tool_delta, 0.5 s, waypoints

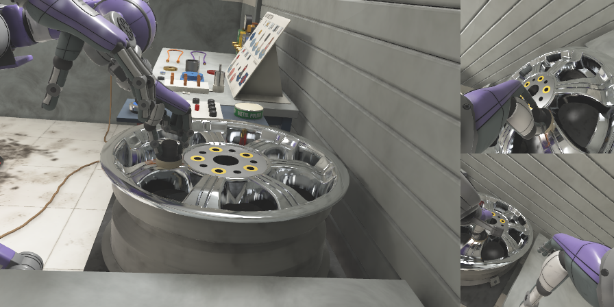R -153 154 508, 0 100 0, 100 0 9, 96, tips 15 -12 123, 21 106 124, 4 106 125, -13 107 122. L -87 290 723, 1 100 0, -90 1 -43, 13, tips 16 -29 124, 15 -68 125, 7 -44 63, -10 -43 56. Base. Camera 1197, 4 37 93, 99 -10 0

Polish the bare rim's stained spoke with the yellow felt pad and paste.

R500500500 L499496504499499500488t501487496i502514497m500500500r500501500
